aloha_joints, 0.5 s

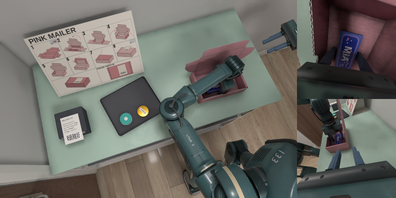R joints 73 51 -68 74 -45 77 -74, 535 -197 152, -2 86 -50, 100 1 -2, 35. L joints 77 16 -84 88 -103 92 -18, 460 17 15, 0 0 -100, 100 1 0, 65. Torso joints 371. Base. Camera 188 422 958, 29 -7 -95, -25 -97 0
[1.340, 0.280, -1.468, 1.539, -1.792, 1.597, -0.314, 0.59, 1.273, 0.896, -1.181, 1.288, -0.792, 1.343, -1.300, 0.32, 0.371, 0.000, 0.000, 0.000]

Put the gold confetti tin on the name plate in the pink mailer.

[1.478, 0.466, -1.347, 1.703, -1.630, 1.756, -0.401, 0.59, 1.273, 0.897, -1.180, 1.290, -0.792, 1.342, -1.299, 0.32, 0.371, 0.000, 0.000, 0.000]
